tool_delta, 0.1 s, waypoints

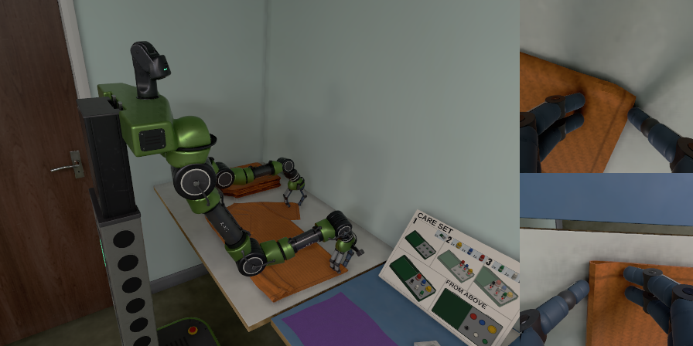R 348 902 1061, -4 100 -3, -77 -5 -63, 36, tips 0 -27 145, 12 26 146, -12 26 147. L 206 902 1553, -3 100 -2, 98 3 19, 45, tips 0 31 145, 12 -30 146, -12 -31 146. Base. Camera 919, 1 42 91, 100 -3 0

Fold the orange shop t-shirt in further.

R500500504500500500502t500498501i500500501m500500500 L500500504501500500503t500501499i500500500m500500500 B500501500
